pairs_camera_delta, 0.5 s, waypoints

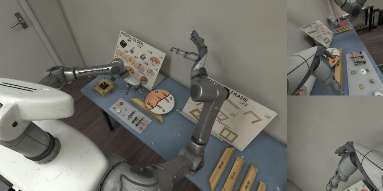R 172 -228 691, -65 -71 28, 76 -59 28, 104, tips 9 -10 133, 25 112 135, 7 113 135, -11 113 131. L -60 3 1085, 0 77 64, -96 -19 22, 74, tips 9 10 133, 17 -112 134, 6 -47 80, -10 -43 71. Base. Camera 1004, -1 -57 -82

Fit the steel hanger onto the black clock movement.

R: position x=+0 y=+0 z=+0 | L: position x=+4 y=+17 z=-40 rotation rx=-0.8 ry=+8.1 rz=+17.0 grip=+1 thumb thumb_x=+0 thumb_y=+0 thumb_z=+0 index index_x=+0 index_y=+0 index_z=+1 middle middle_x=+0 middle_y=+0 middle_z=+0 ring ring_x=+0 ring_y=+0 ring_z=+0 | base forward=+0 left=+0 turn_left=+0.0
